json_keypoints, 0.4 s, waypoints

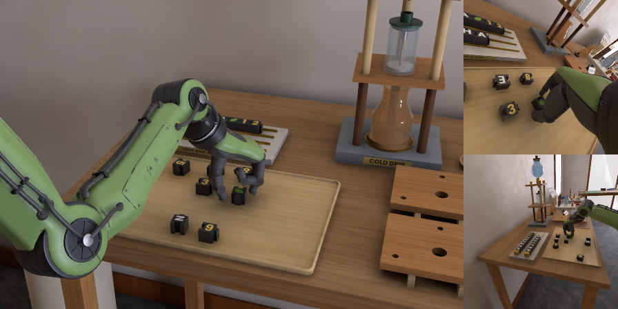R 534 -342 24, 0 -1 -100, 81 -59 0, 26, tips 15 19 124, 15 75 126, 7 44 74, -10 40 66. Base. Camera -246 -778 596, 76 44 -49, 50 -87 0
{"arm": {"points": [534.9, -341.5, 144.0, 515.9, -328.9, 24.0, 553.1, -355.8, 24.0], "thumb": [14.7, 18.5, 124.2], "index": [15.1, 75.1, 125.6], "middle": [6.6, 43.9, 74.0], "ring": [-9.7, 40.1, 65.8]}, "base": [0.0, 0.0, 0.000]}

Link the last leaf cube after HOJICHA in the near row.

{"arm": {"points": [491.2, -366.9, 134.1, 523.7, -326.5, 24.2, 542.9, -360.0, 24.3], "thumb": [14.7, 22.5, 123.7], "index": [15.2, 70.2, 125.5], "middle": [5.6, 43.9, 74.0], "ring": [-9.7, 40.2, 65.2]}, "base": [-0.1, 0.0, 0.000]}
